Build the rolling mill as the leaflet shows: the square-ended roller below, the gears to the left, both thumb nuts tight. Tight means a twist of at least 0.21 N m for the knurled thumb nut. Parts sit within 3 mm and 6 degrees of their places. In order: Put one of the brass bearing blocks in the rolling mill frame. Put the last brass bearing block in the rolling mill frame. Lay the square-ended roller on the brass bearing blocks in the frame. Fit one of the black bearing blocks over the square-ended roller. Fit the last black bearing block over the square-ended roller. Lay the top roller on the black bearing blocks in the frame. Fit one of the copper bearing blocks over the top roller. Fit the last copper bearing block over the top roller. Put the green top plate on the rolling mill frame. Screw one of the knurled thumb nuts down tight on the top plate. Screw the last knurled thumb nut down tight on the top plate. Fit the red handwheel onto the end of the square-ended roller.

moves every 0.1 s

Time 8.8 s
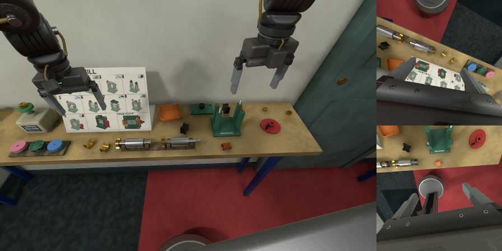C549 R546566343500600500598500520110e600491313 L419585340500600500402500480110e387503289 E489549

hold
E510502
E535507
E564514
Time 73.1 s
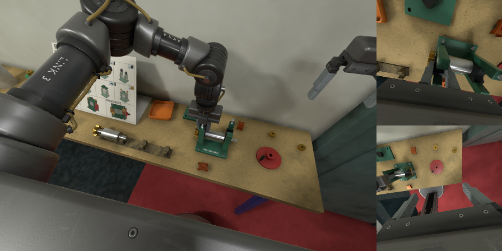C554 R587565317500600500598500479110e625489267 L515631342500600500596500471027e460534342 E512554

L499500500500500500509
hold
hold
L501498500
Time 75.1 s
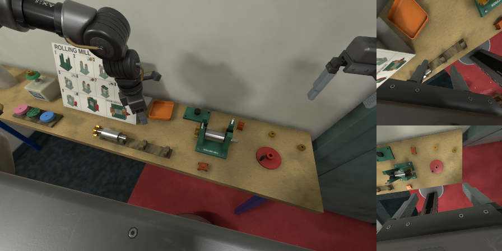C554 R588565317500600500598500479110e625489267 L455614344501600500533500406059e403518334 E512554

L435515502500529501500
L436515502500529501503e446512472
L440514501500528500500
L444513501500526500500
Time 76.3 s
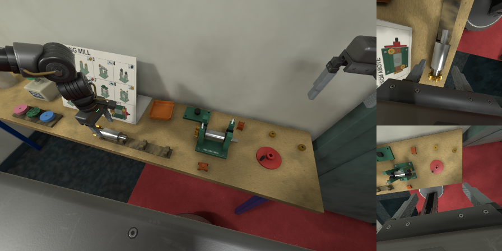C554 R588565317500600500598500479110e625489267 L415634345500600499471499404065e370536315 E512554

L500500500
hold
hold
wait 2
L500507499e500508501
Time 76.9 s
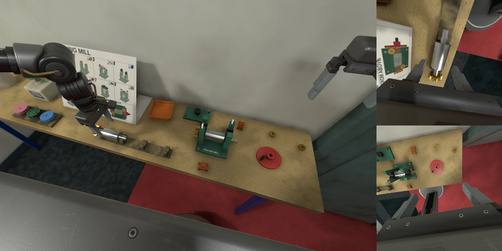C554 R588565317500600500598500479110e625489267 L415634345500600500471500404065e369537315 E512554

L501515499501500500500e499516501
L500519499
L500518500
L500518500
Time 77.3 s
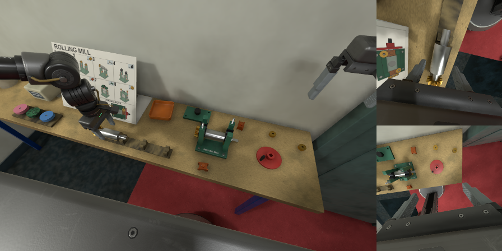C554 R588565317500600500598500479110e625489267 L415640345500600500471500404065e370542316 E512554

L501518500
L500516500
L500512500
L500507500
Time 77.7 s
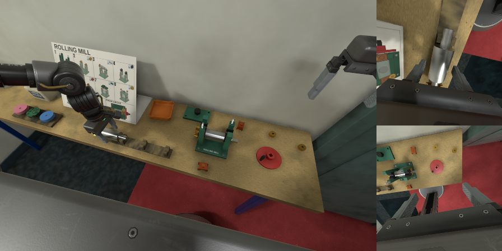C554 R588565317500600500598500479110e625489267 L415647345500600500471500404065e370546317 E512554

hold
hold
L500499499500500501460
L500500499500500501460
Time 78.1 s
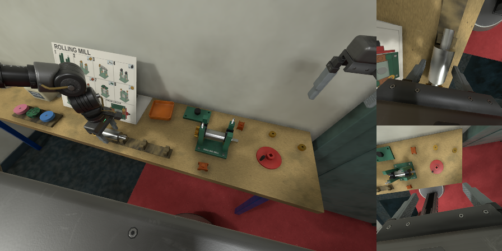C554 R588565317500600500598500479110e625489267 L415648345500600500471500404065e371546318 E512554

L500500500500500500460
hold
L500500500500500500460
L500500500500500500490
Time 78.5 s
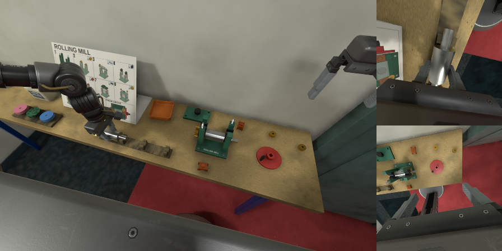C554 R588565317500600500598500479110e625489267 L415648345500600500471500404042e371546318 E512554

L500500500500500500490
L500500500500500500490
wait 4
L500489500
L500477500
L502463500
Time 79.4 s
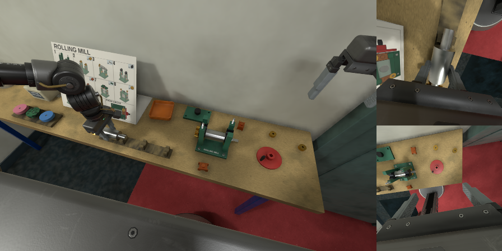C554 R588565317500600500598500479110e625489267 L415644344500600500472500404042e371544316 E512554

L506456499
L515452498e505476501
L526456498e512474508
L543464499e525477520
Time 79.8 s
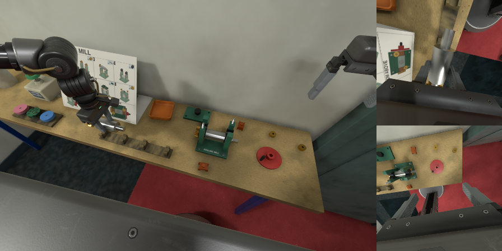C554 R588565317500600500598500479110e626489267 L420628344500600500472500404042e372536317 E512554

L557473498e539480530
L565478497e549481534
L567480496e554481532
L567480495e558481528
